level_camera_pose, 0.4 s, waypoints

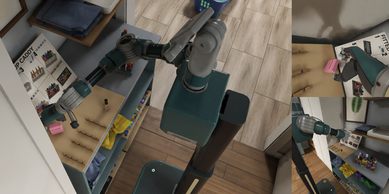R -334 1221 627, -7 98 20, -94 1 -35, 67, tips 15 6 124, 24 88 125, 7 88 126, -10 40 66, -22 39 60. Base. Camera 1321, 5 84 54, 100 -6 0
R416805407493598520406501465067t500500500i500500500m500500500r500500500l500500500 B500500500

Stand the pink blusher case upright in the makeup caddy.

R416812407492598520406500465068
